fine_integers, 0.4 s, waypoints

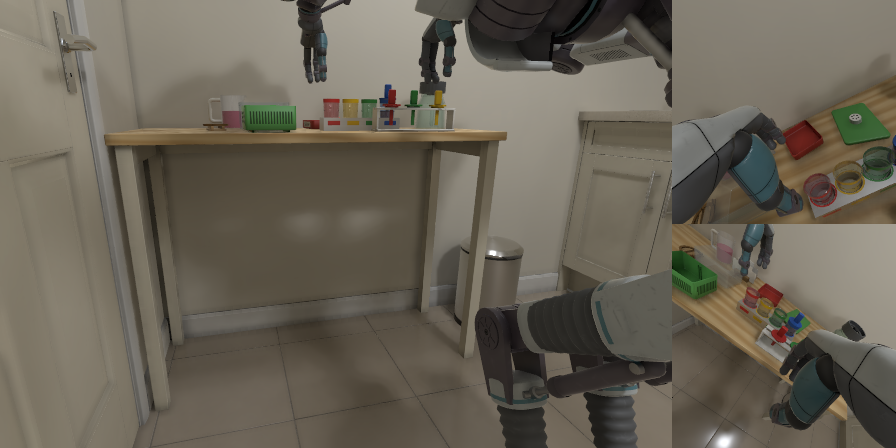R 513 141 995, -12 -2 -99, 98 16 -12, 52, tips 22 22 153, 30 95 155, 6 94 155. L 768 423 1005, 7 -12 -99, -99 -11 -5, 89, tips 21 -4 153, 30 -113 155, 6 -113 154. Camera -477 578 887, 95 -16 -28, -17 -99 0
51291,14063,99470,-19881,-23284,1437,5208,2163,2161,15323,3035,9460,15484,623,9358,15468,76761,42300,100470,22958,-20644,2065,8884,2139,-369,15318,2961,-11263,15499,575,-11324,15438

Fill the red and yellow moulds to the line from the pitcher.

51358,14202,99425,-19882,-23290,1465,5233,2176,2138,15325,3031,9461,15481,626,9372,15473,81734,51899,101507,22367,-18363,5876,9670,2141,20,15312,2937,-11588,15490,577,-11699,15432
